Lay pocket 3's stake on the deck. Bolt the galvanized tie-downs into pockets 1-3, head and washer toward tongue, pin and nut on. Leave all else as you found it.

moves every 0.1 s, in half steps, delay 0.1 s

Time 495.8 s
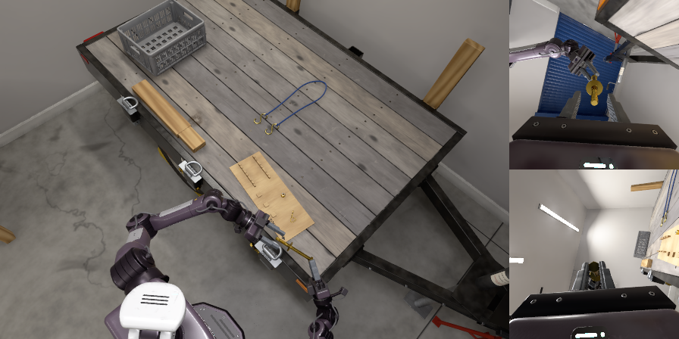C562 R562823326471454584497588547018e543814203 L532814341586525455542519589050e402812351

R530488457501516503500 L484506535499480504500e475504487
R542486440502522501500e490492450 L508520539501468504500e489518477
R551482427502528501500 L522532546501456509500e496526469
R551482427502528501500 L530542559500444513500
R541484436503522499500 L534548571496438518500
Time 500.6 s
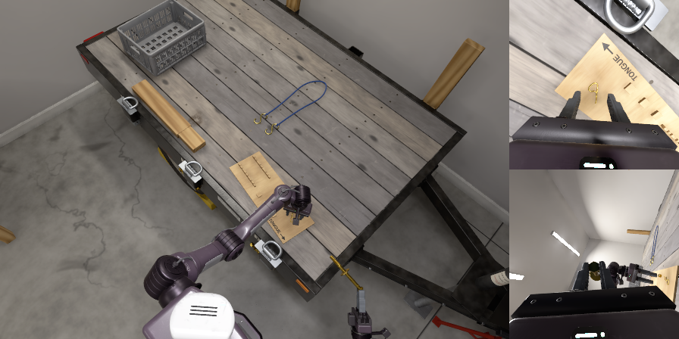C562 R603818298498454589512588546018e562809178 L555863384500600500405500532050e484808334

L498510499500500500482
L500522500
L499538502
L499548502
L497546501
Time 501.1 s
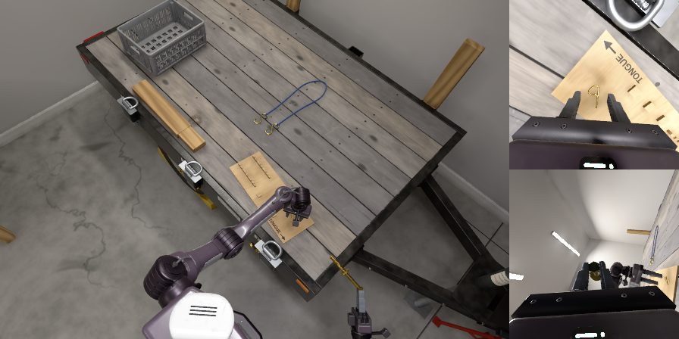C562 R603818298498454589512588546018e562809178 L556872384500600500405500532038e484806336

L496534501
L496520499
L499510497
L499504497
hold
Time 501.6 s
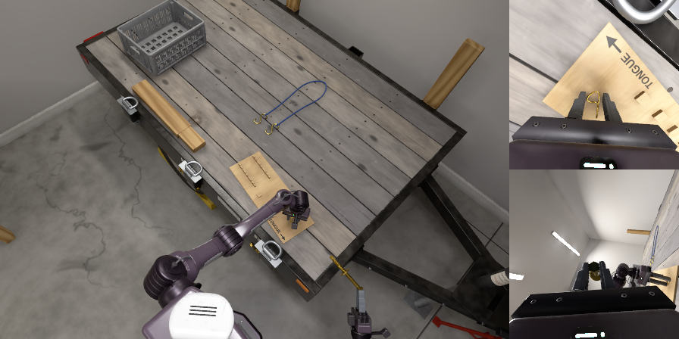C562 R602818298498454589512588546018e562809178 L556877384500600500405500532031e484805337

hold
L496502499500500500469
hold
hold
hold
hold
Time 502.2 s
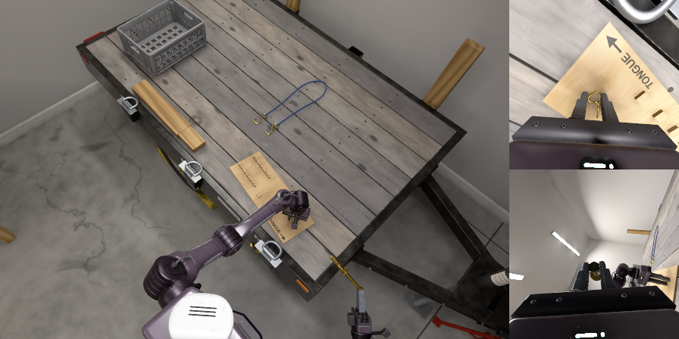C562 R602818298498454589512588546018e562810178 L556877384500600500405500532023e484805337

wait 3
L496494499
L496484499
L497468497
L497460497
L497466497
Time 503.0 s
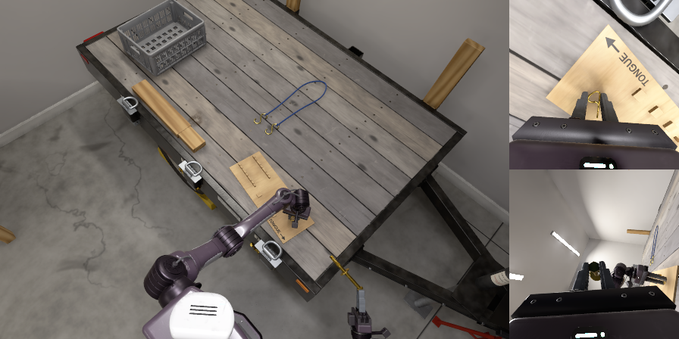C562 R603818298498454589512588546018e562809178 L556872384500600500405500532023e483806336

L496476499
L496488499
hold
hold
R491504501499500504500 L496496494502498494500
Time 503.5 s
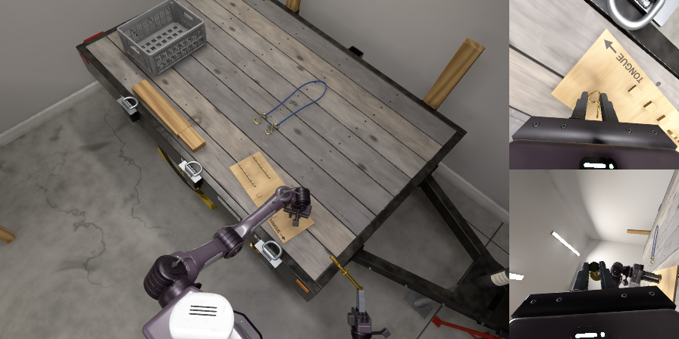C562 R603818298498454589512588546018e562809178 L556869384500600500405500532023e484806336

R482512502494500506500 L496494486506494489500
R468524501487500512500 L495492473514486479500
R454538503483500519500 L494486464519480471500
R439552506474498525500 L490480454524476462500
R427564509467498529500 L490476450527470452500
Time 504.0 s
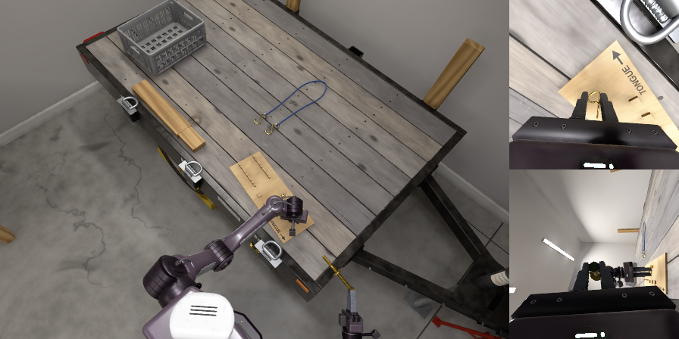C562 R595825299503465594501594535018e560808174 L555866378518598513403515520023e475819327

R419574508463496527500 L486478442523470447500
R415578508459494526500 L482480443514474441500
R416576509459492522500e510482491 L478482448503482437500
R421570507462490518500 L474484453495486435500
R434558502468490514500 L471484462488488432500
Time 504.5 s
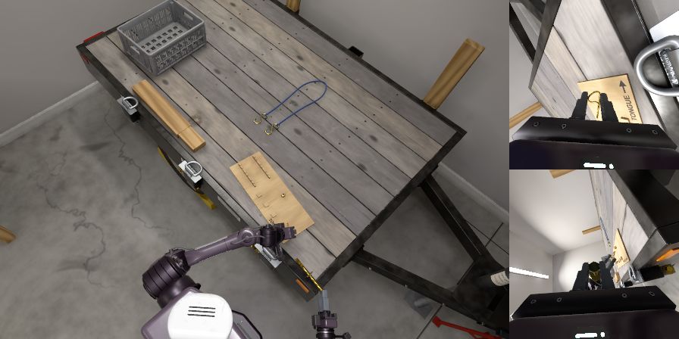C562 R573847301502504600477597496018e560802168 L550861363559574534421562502023e435829322

R447546501475492510500 L467482467483492433500
R464530500483494507500 L463484472480494436500
R477516500490496505500 L460486475475496438500
R489506500 L457488479473498438500
L456488480470500439500
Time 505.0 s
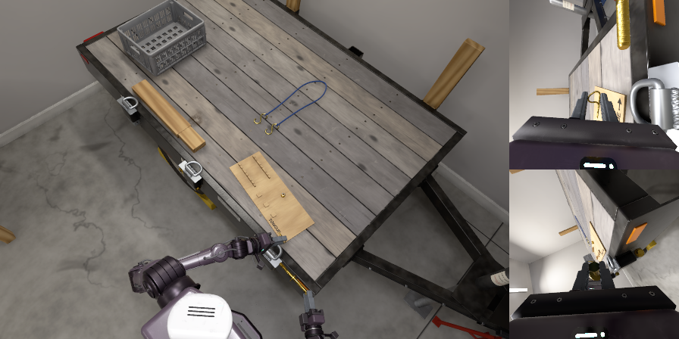C562 R562857302495524597471593476018e561802168 L540856353592528528477595479023e406825306

L455488482470500441500
L455488484470500441500
L453488484468502440500
L450486485468504440500
L450488487468504440500
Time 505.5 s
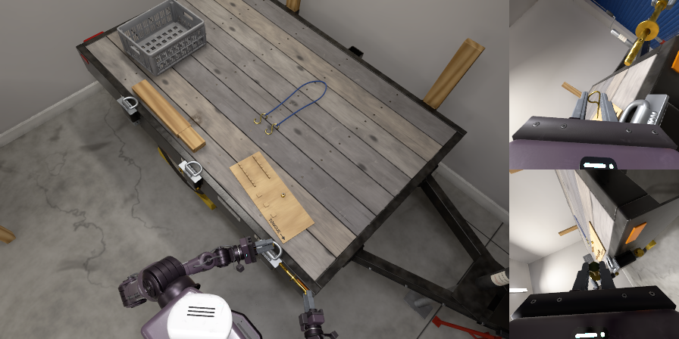C562 R562857302495523597471593476018e561802168 L528853349596486525525585453023e403824297

L447488488468502440500
L445486487468502440500
L443488488470504441500
L442490490472504440500
R498498499 L442492490472502441500
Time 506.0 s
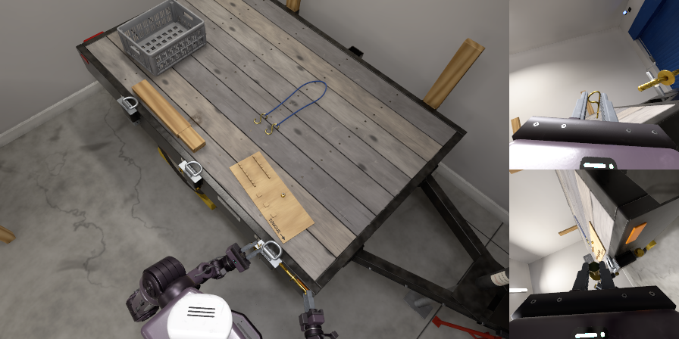C562 R562857302495523597471593476018e561802168 L513850346576445533560541431023e411827286

L449492493475502449500
L458494494481502457500
L470498496487500470500
L482498498493500483500
hold
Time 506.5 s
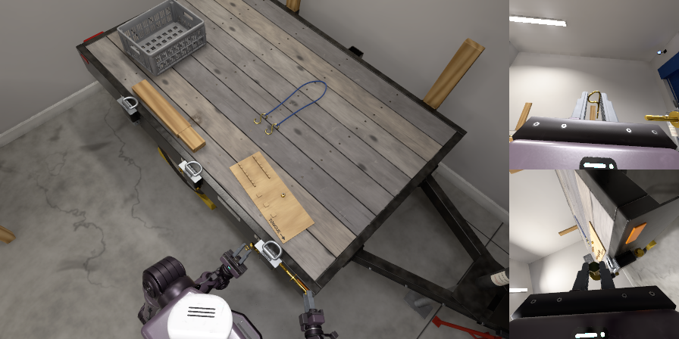C562 R562857302495523597471593476018e561802168 L502849344551427545567502426023e422830278

L496498501499500497500
hold
hold
hold
hold
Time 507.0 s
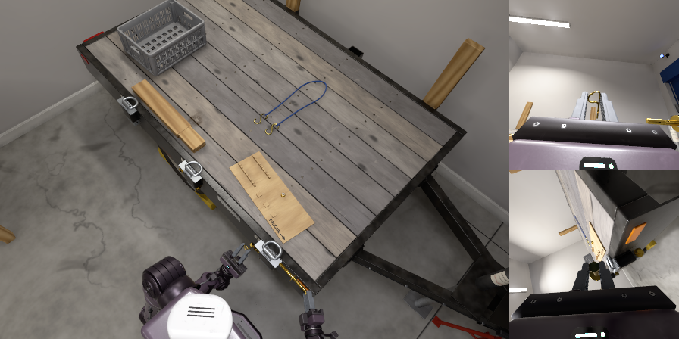C562 R562857302495523597471593476018e561802168 L502849344549426545567500426023e423830278

L500500500
hold
hold
hold
B500501500
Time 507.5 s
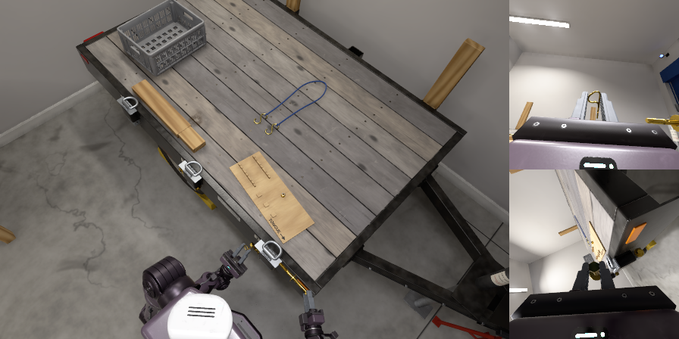C562 R562857302495523597471593476018e561802168 L502849344549426545567500426023e423830278

B500504500
B500508500
B500513500
B499518500
B499522500
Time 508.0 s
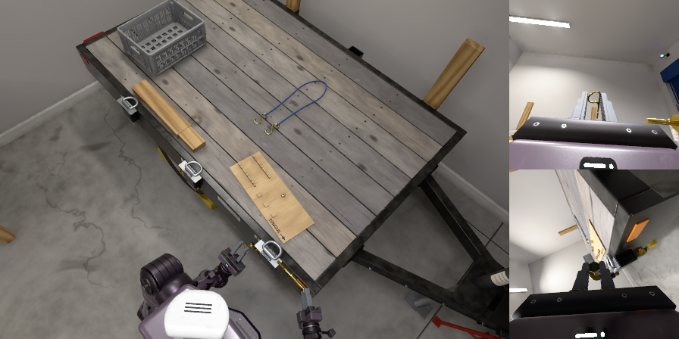C562 R559857305495523597471593477018e559802171 L499849347549426545567500426023e421830280

B500526500
B500529500
B499533500
B499537500
B499541500
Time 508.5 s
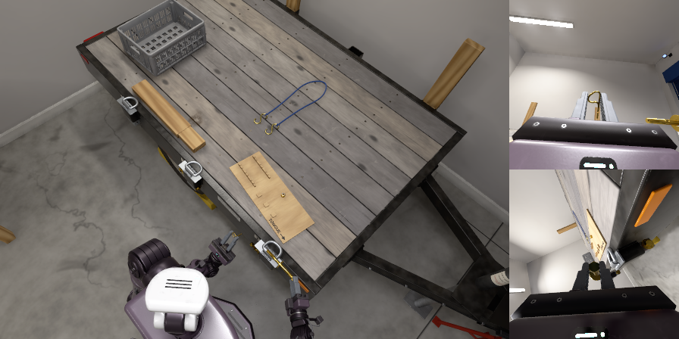C562 R548857317495523597471593477018e548802182 L488849359550426545567500426023e410830291

B499545500
L497500501 B499548500
B499551500
B499554500
B498558500
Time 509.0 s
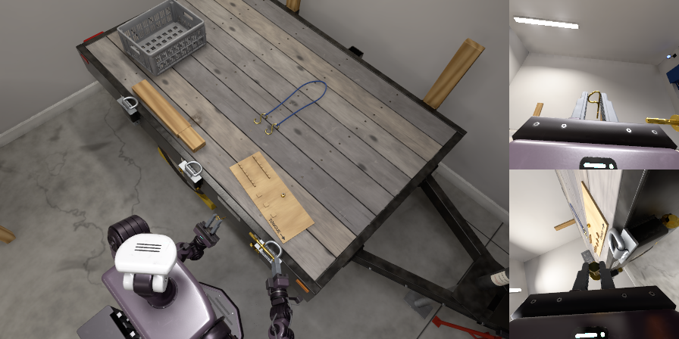C562 R529857336495523597471593476018e530802200 L470849378549426545567500426023e393830310

B498560500
B499562500
B499564500
B498566500
B498568500
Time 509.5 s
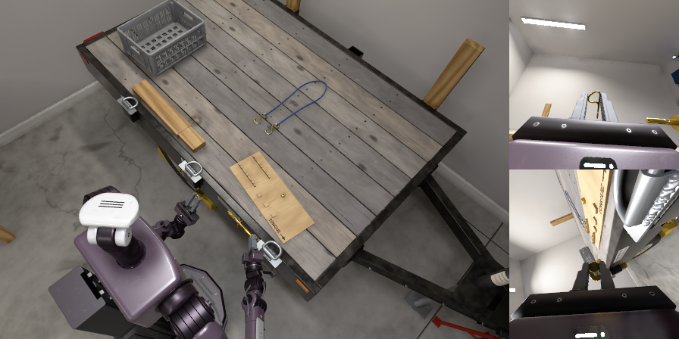C562 R505857361495523597471593476018e507802225 L446849404550426545567500426023e369830334

B499570500
B499571500
B498572499
B498572500
B498573500
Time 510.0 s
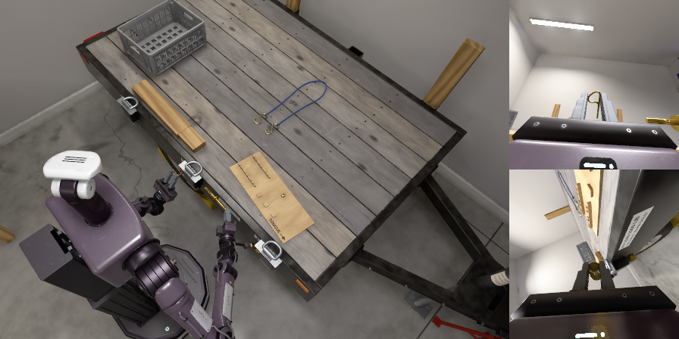C562 R478857390496523597471593476018e480802253 L418849432550426545567500426023e342830363

B498573500
B498573500
B499573500
B499572500
B498571500
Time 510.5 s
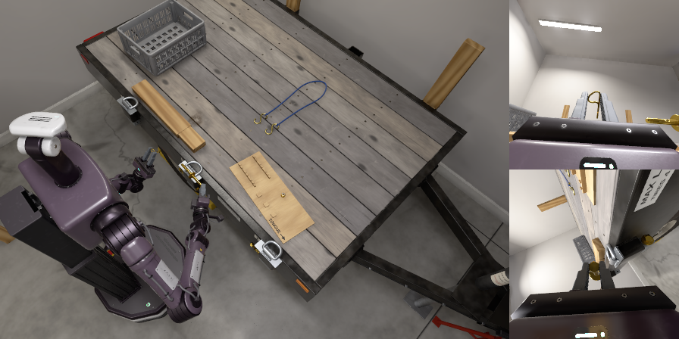C562 R449857419496523597471593477018e451802283 L390849462550426545567500426023e314830393

B498570500
B498570500
B499568500
B499566500
B499563500
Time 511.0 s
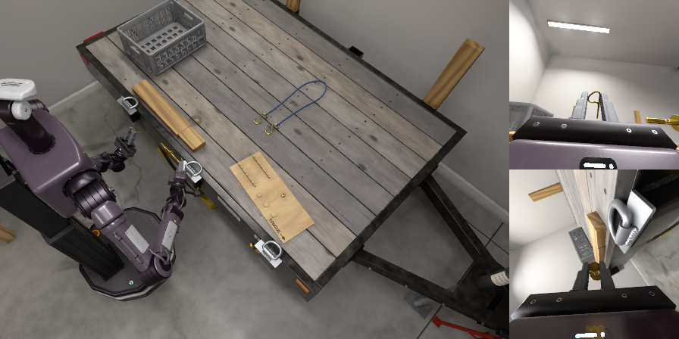C562 R422857448496523597471593476018e424802311 L363849490549426545567500426023e286830421

B498561500
B498559499
B499556499
B499553500
B499550501
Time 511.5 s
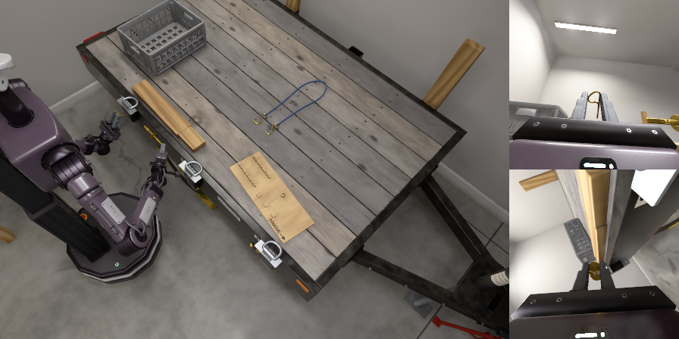C562 R399856471496523597471593477018e400802336 L340849514549426545567500426023e263830446

B499546500
B499543500
B499540500
B499536500
B499532500
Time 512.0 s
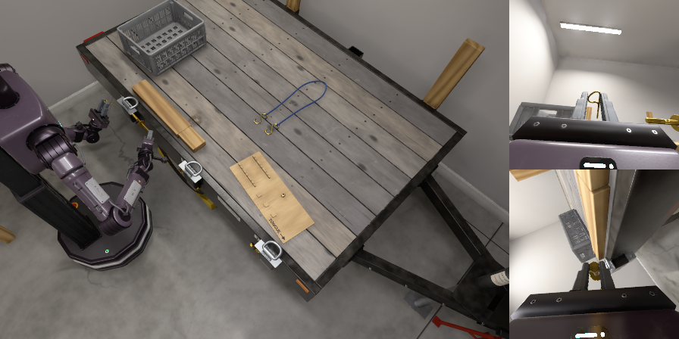C562 R382857489496523597471593476018e383802354 L323849532549426545567500426023e245830464

B499528500
B500524500
B500520500
B500515500
B499511500
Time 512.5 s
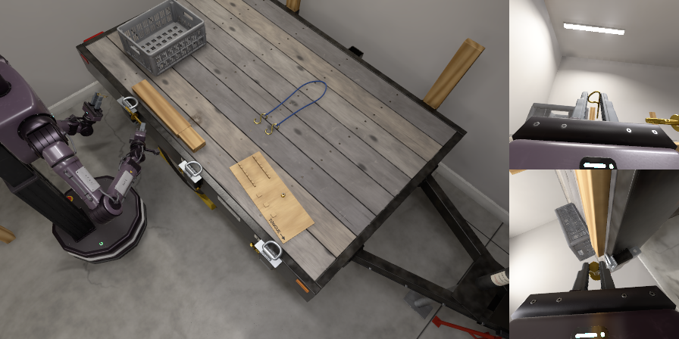C562 R373857499496523597471593476018e373802365 L313850542550426545567500426023e235830475

B499507500
hold
hold
hold
hold
